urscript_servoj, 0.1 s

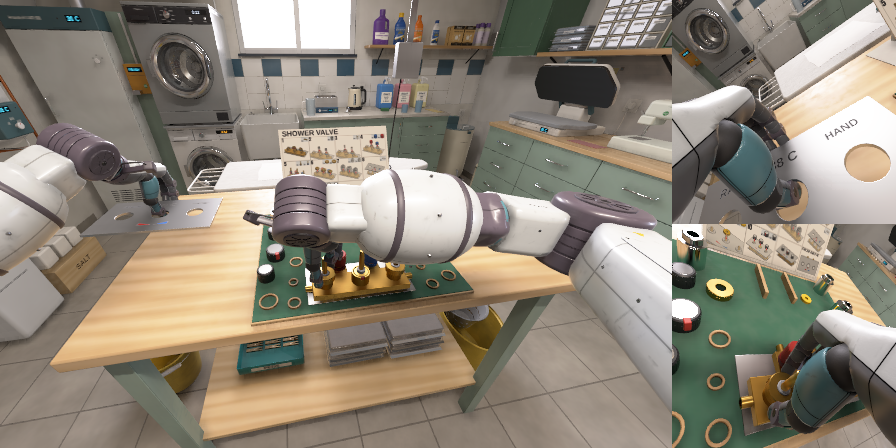R joints 112 35 -81 123 52 -113 114, 658 -62 76, 1 3 -100, 82 -58 -1, 25, tips 20 27 153, 22 89 155, 8 56 79. L joints 97 49 -50 89 49 -69 32, 924 345 141, 19 0 -98, -98 0 -19, 50, tips 22 -23 153, 30 -93 155, 6 -94 155. Torso joints 388. Base. Head -10 33. Camera 240 -15 479, 83 -14 -55, -17 -99 0
servoj([1.9484, 0.6108, -1.4216, 2.1402, 0.9015, -1.9669, 1.9867]) # right
rq_move(201) # right
set_thumb([0.020, 0.027, 0.153]) # right
set_index([0.022, 0.089, 0.155]) # right
set_middle([0.008, 0.056, 0.079]) # right
servoj([1.6882, 0.8594, -0.8731, 1.5591, 0.8525, -1.2049, 0.5547]) # left
rq_move(148) # left
set_thumb([0.022, -0.023, 0.153]) # left
set_index([0.030, -0.093, 0.155]) # left
set_middle([0.006, -0.094, 0.155]) # left
set_torso([0.388])
set_base([0.000, 0.000, 0.0000])
set_head([-0.1731, 0.5765])

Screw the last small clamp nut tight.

servoj([1.9842, 0.6109, -1.4585, 2.1401, 0.9199, -1.9507, 1.9836]) # right
set_thumb([0.022, 0.027, 0.153]) # right
set_index([0.022, 0.090, 0.155]) # right
set_middle([0.008, 0.056, 0.078]) # right
servoj([1.6937, 0.8576, -0.8727, 1.5581, 0.8569, -1.2130, 0.5528]) # left
rq_move(180) # left
set_thumb([0.022, -0.037, 0.150]) # left
set_index([0.030, -0.083, 0.153]) # left
set_middle([0.006, -0.090, 0.154]) # left
set_base([0.000, 0.000, 0.0005])
set_head([-0.1731, 0.5787])
